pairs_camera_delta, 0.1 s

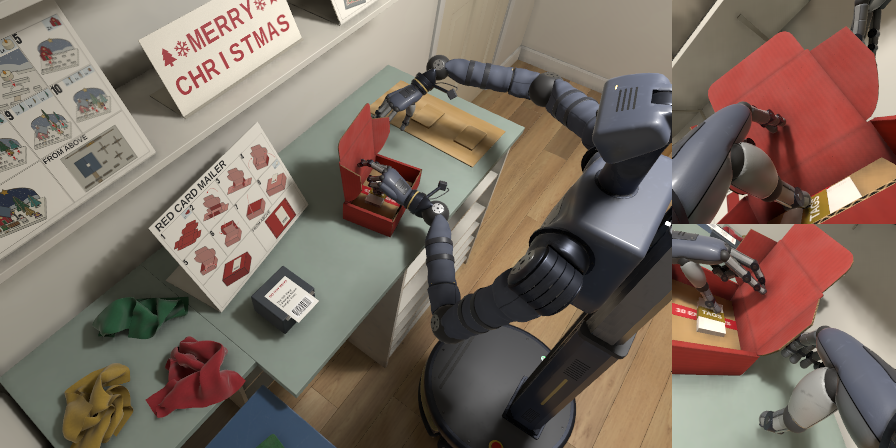R 175 -296 1551, -27 71 65, -81 20 -55, 72, tips 15 3 124, 20 91 125, 4 91 125, -13 91 122, -28 91 108. L 101 -132 1464, -70 -8 71, 42 75 51, 88, tips 15 1 125, 24 -103 125, 6 -102 126, -10 -40 66, -21 -39 60. Base. Camera 2033, 0 -61 -79

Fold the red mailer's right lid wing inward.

R: position x=+19 y=+26 z=-17 rotation rx=-2.9 ry=-1.3 rz=+6.8 grip=+1 thumb thumb_x=+0 thumb_y=+0 thumb_z=+0 index index_x=+0 index_y=+0 index_z=+0 middle middle_x=+0 middle_y=+1 middle_z=+0 little little_x=+0 little_y=+2 little_z=+0 | L: position x=-1 y=+7 z=+8 rotation rx=-0.8 ry=+0.3 rz=-0.3 grip=+7 thumb thumb_x=+2 thumb_y=+29 thumb_z=-11 index index_x=+0 index_y=+0 index_z=+0 middle middle_x=+0 middle_y=+0 middle_z=+0 ring ring_x=+0 ring_y=+0 ring_z=+0 little little_x=+0 little_y=+0 little_z=+0 | base forward=+0 left=+0 turn_left=+0.0
